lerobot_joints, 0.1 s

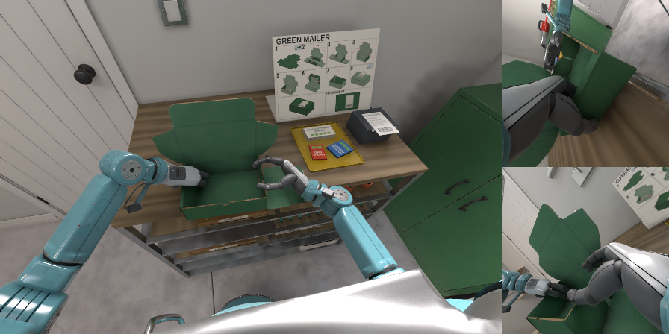R joints 1 13 -4 89 113 -48 -18, 445 -104 74, 5 100 -2, 99 -4 15, 54, tips 20 14 124, 21 82 125, 6 84 125. L joints 31 23 -33 99 52 -70 -66, 492 98 24, 42 2 -91, 5 100 5, 30, tips 15 -25 124, 21 -68 125, 4 -71 125. Torso joints 357. Base. Camera 124 -14 545, 60 -12 -79, -20 -98 0
{"right_j1.pos": 1.4, "right_j2.pos": 12.9, "right_j3.pos": -3.9, "right_j4.pos": 89.4, "right_j5.pos": 113.0, "right_j6.pos": -47.9, "right_j7.pos": -18.3, "right_grip.pos": 57, "right_thumb_x.pos": 20.1, "right_thumb_y.pos": 13.8, "right_thumb_z.pos": 124.4, "right_index_x.pos": 21.3, "right_index_y.pos": 82.2, "right_index_z.pos": 125.0, "right_middle_x.pos": 6.0, "right_middle_y.pos": 84.5, "right_middle_z.pos": 125.2, "left_j1.pos": 30.9, "left_j2.pos": 22.6, "left_j3.pos": -32.8, "left_j4.pos": 98.7, "left_j5.pos": 51.7, "left_j6.pos": -70.4, "left_j7.pos": -66.5, "left_grip.pos": 32, "left_thumb_x.pos": 14.7, "left_thumb_y.pos": -24.7, "left_thumb_z.pos": 123.6, "left_index_x.pos": 20.9, "left_index_y.pos": -68.5, "left_index_z.pos": 124.7, "left_middle_x.pos": 4.3, "left_middle_y.pos": -71.5, "left_middle_z.pos": 124.5, "t1.pos": 356.7, "forward.pos": 0.0, "left.pos": 0.0, "turn_left.pos": 0.0}

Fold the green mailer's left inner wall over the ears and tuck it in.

{"right_j1.pos": 1.1, "right_j2.pos": 13.5, "right_j3.pos": -4.5, "right_j4.pos": 91.5, "right_j5.pos": 112.1, "right_j6.pos": -46.6, "right_j7.pos": -15.6, "right_grip.pos": 59, "right_thumb_x.pos": 15.3, "right_thumb_y.pos": 11.6, "right_thumb_z.pos": 124.7, "right_index_x.pos": 21.3, "right_index_y.pos": 82.4, "right_index_z.pos": 125.0, "right_middle_x.pos": 3.8, "right_middle_y.pos": 83.4, "right_middle_z.pos": 125.1, "left_j1.pos": 31.1, "left_j2.pos": 22.7, "left_j3.pos": -33.1, "left_j4.pos": 98.2, "left_j5.pos": 52.0, "left_j6.pos": -70.5, "left_j7.pos": -67.1, "left_grip.pos": 15, "left_thumb_x.pos": 15.7, "left_thumb_y.pos": -36.2, "left_thumb_z.pos": 121.5, "left_index_x.pos": 20.9, "left_index_y.pos": -62.5, "left_index_z.pos": 123.7, "left_middle_x.pos": 4.3, "left_middle_y.pos": -67.5, "left_middle_z.pos": 123.9, "t1.pos": 356.6, "forward.pos": -0.1, "left.pos": 0.0, "turn_left.pos": 0.0}
